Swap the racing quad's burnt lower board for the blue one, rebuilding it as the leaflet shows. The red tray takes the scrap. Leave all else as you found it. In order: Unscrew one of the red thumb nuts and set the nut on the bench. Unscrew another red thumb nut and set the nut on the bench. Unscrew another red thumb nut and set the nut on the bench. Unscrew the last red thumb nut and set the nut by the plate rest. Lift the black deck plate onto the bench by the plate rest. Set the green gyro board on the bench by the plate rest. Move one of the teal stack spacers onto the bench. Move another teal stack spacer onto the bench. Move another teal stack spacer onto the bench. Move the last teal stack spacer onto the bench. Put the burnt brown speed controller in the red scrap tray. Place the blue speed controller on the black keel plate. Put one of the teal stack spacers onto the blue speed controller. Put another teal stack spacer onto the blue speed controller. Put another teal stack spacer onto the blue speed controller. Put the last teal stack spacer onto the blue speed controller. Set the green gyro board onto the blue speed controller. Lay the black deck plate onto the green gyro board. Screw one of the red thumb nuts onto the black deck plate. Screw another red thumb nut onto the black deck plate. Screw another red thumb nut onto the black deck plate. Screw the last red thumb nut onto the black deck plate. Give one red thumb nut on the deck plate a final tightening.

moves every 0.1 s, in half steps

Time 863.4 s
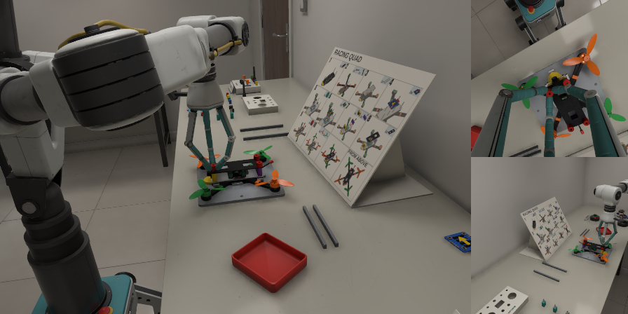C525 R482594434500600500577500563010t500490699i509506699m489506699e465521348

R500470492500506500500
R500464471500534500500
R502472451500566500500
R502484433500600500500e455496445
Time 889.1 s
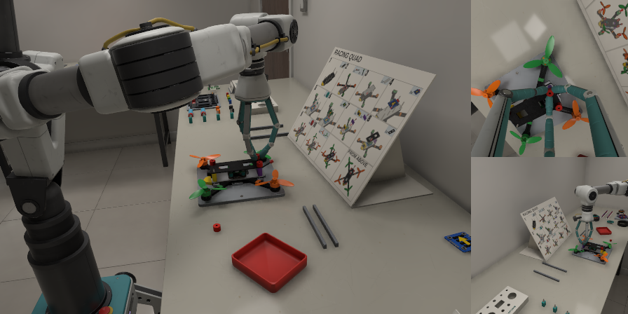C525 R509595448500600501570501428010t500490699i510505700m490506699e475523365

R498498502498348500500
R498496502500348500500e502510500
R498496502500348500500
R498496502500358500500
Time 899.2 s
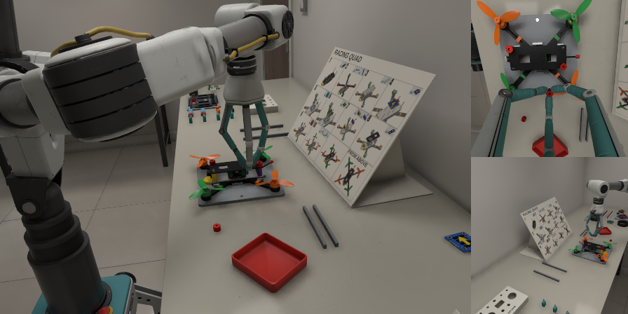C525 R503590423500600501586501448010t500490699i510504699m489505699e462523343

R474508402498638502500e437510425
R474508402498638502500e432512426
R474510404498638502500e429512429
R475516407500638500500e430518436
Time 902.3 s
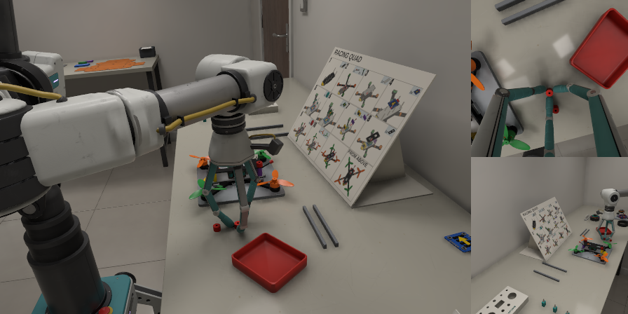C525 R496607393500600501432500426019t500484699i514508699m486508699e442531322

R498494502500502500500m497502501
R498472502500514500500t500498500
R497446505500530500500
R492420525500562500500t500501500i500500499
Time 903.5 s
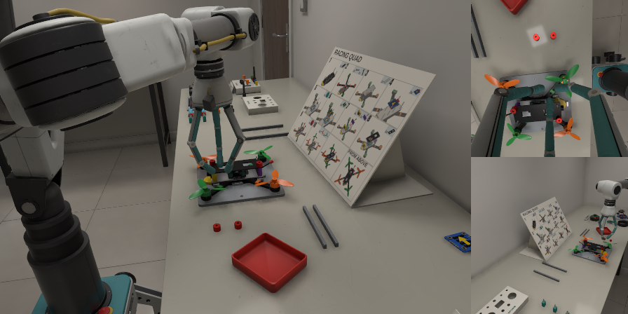C525 R487589425500600500418500557024t500482700i516509699m485509699e459516341

R465490615502620500500e548464582
R471500594502596500500e538476570
R476510571502566500500e529486555
R485510542502536500500
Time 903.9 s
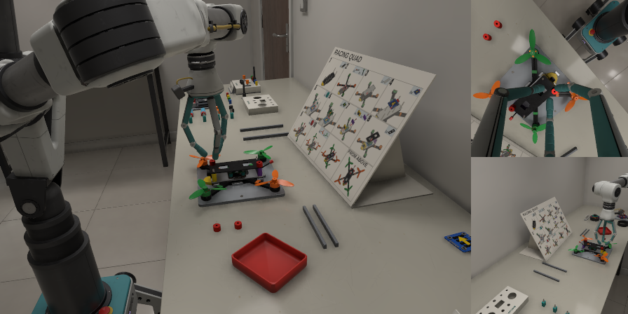C525 R482589442500600500464500593024t500482700i516509699m485509699e466510355

hold
hold
hold
R498498502500500500500
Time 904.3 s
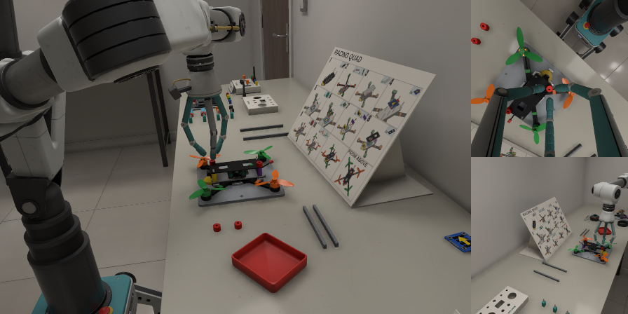C525 R481590445500600501471499596024t500482700i516509699m485509699e467510357

hold
R498506502498506500500
R498518500498516500500
R498526500498520500500
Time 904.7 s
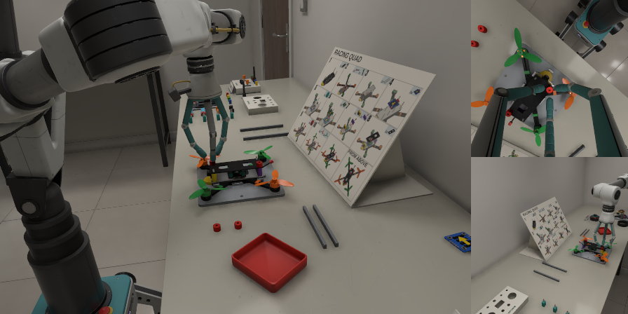C525 R481592444500600500476500597024t500482700i516509699m485509699e467510357

R498528502
R498522502500508500500
hold
hold
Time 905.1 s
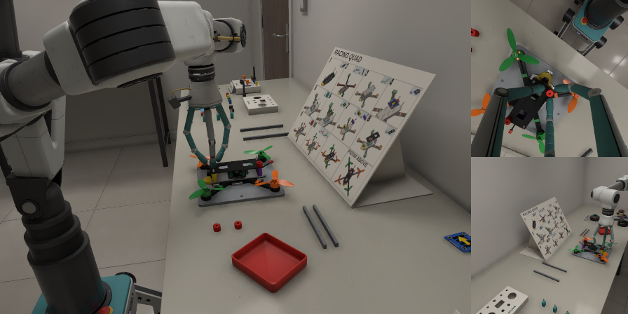C525 R481595444500600500481500598024t500482700i516509699m485509699e468512357

hold
hold
Rt500506499i496498500m503498500
hold
Rt500505500i496498500m503498500
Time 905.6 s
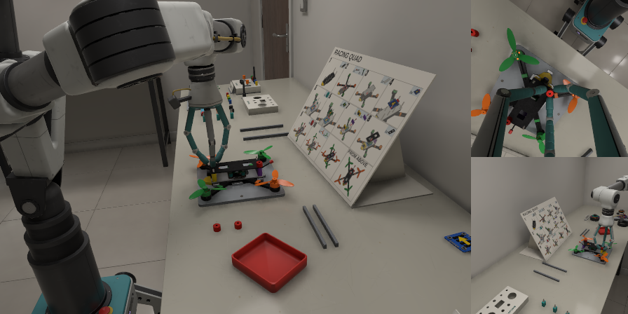C525 R481595444500600500481500598016t500487699i513508699m487508699e468512357

Rt500504500i496497500m503498500
Rt500504500i496497500m503498500
Rt500499500i496497500m503498500
Rt500503499i496498499m503498499
Rt500508497i491495496m509494496
Rt500514495i485491493m515491493
Ri484491493m516491493
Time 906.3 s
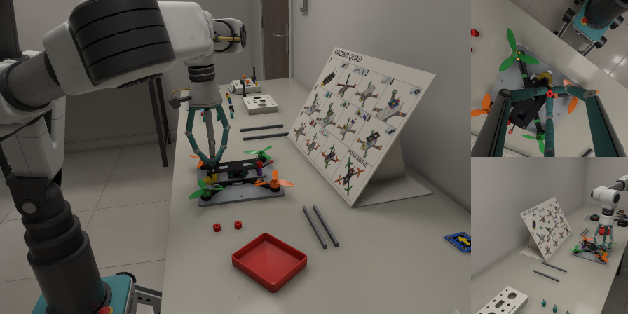C525 R481595444500600500481500598009t500490699i509505699m489506699e468512357

R497498503500488500500
R497498503500466500500m515492494
R499498504500446500500
R498498502500436500500
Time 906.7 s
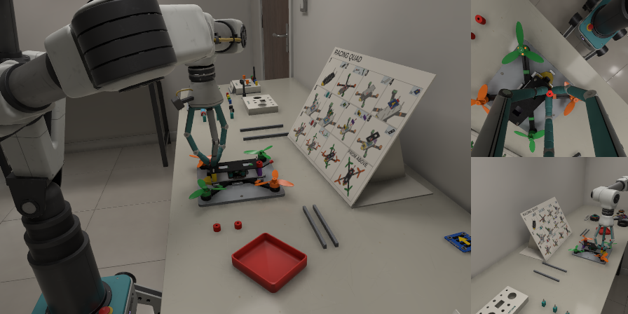C525 R481595444500600500461500592009t500490699i509507699m489504699e468513357

R498496502500432500500
R498496502500432500500i487488493m517496494
R497498503500432500500t500509497i490488494m516499495e500506498
R497498503498432500500t500507497i494488495m514502496
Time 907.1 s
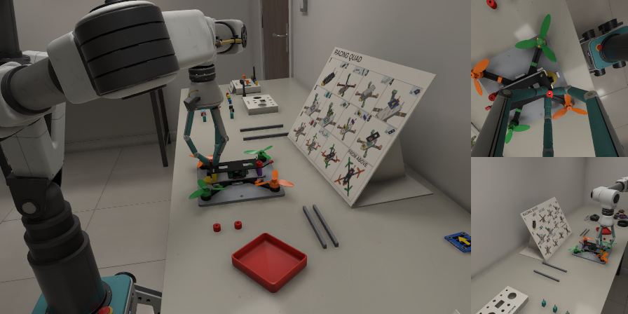C525 R481595444499600500428500570009t500490699i508508699m488503699e469515357

R497496503498432500500i494488496
R498498502500430500500m514502496
R498498502500442500500
hold
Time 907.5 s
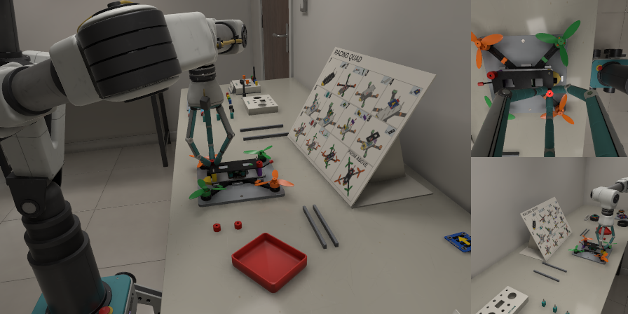C525 R481595444500600500408500539010t500489699i510506699m491508699e469516357

Rt500510497i490489495m514497495
Ri490490495m509492496
Rt500511496i489489494m508490496
Rt500513496i487488494m510489496
R498496502500492500500m510489495
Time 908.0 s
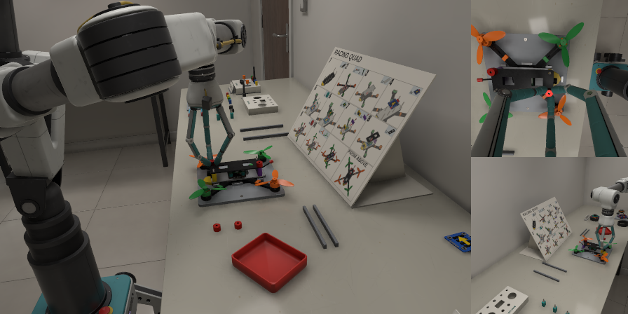C525 R481595444500600500407500536009t500489699i509505699m492508698e469516357

R498496502500452500500t500512496i488489494
R500498502500406500500i489489494m509489495
R500498502500370500500e502518492
R500496502500358500500
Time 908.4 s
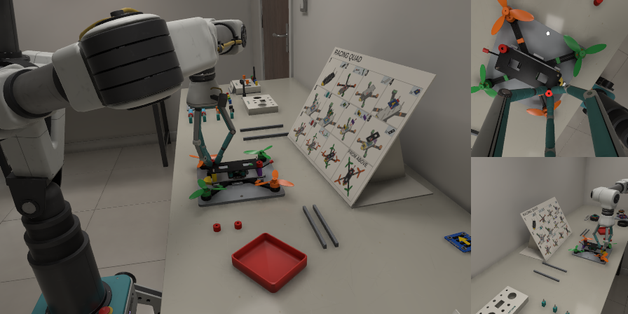C525 R481595444500600500401500483009t500489699i508505699m491507698e470518357

R500496502500354500500
R498498502500352500500
R498498502500352500500i491489495m509489495e501518494
R498498502500352500500
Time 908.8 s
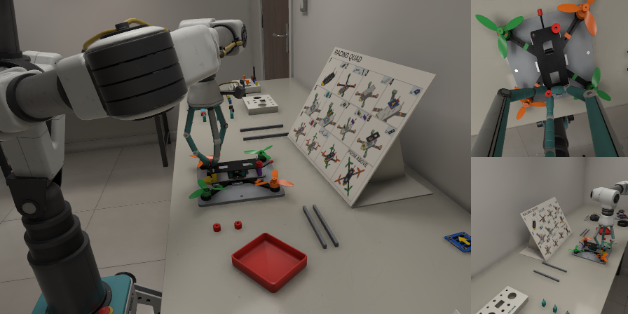C525 R481595444500600500449500414009t500488699i508505698m491506698e471521357

R498496502500354500500
R498496502500354500500
R496496501500354500500m508490496e500514498
R496498501500352500500
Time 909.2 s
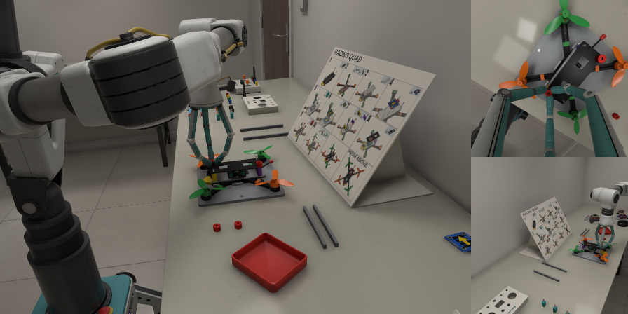C525 R481595444500600500532500405009t500488699i509504699m491506698e471524357

R496496501500352500500
R496498501500352500500
R496498501498352500500m507489496e502518498
R496496501498354500500
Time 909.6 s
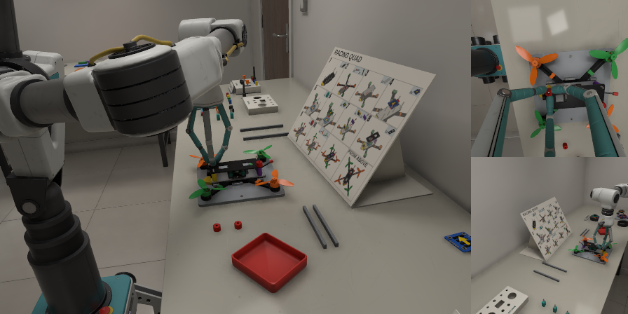C525 R481595445500600500593500464009t500488699i509504699m491506698e472527357

R496496501498354500500e500510498
R496498499500354500500
R496498499500352500500
R496498499500360500500i492490496m506488496
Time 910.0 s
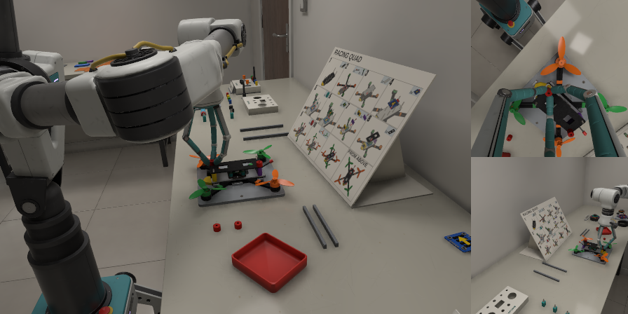C525 R481595445500600500588500547009t500488699i509505699m491506698e472529357

R496498499498400500500e500508498
hold
R498498500498482500500
hold
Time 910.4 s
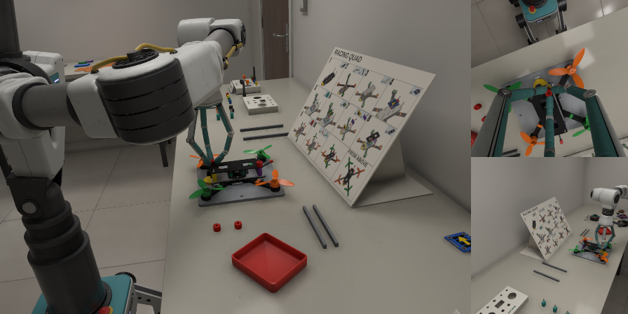C525 R481595445500600500568500573009t500488699i509505699m491506698e472530357

hold
hold
Rt500506498i496495498m503494498
Rt500501500i500500501m500500501
Rt500499500i501500500m499500500
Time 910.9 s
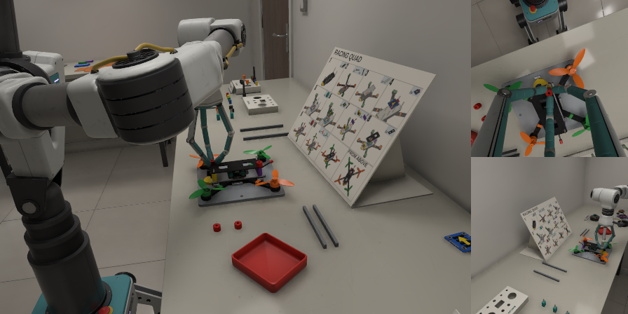C525 R481595445500600500568500574011t500488699i510506700m490507699e472530357

Rt500498500i501500500m499500500
Rt500497500i502500499m498501499
Rt500497500i502500499m497501500
Ri502500499m498501500
hold
R498496502500526500500
